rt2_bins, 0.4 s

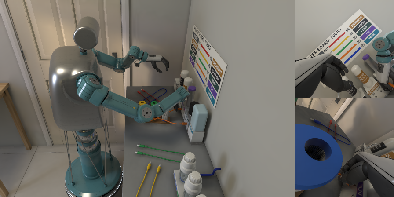R 611 -132 45, 12 -3 -99, 24 97 0, 3, tips 17 38 125, 22 53 126, 4 59 126. L 548 -3 283, 52 -20 -83, -77 30 -56, 27, tips 15 -25 125, 21 -67 125, 4 -68 125. Base. Camera 46 -1133 928, 27 77 -58, 95 -31 3

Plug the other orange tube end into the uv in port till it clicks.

0 133 126 129 128 128 128 255 130 136 122 127 123 125 128 126 126 128 128 128 128 128 128 183 128 128 128 128 128 128 128 128 128 128 128 128
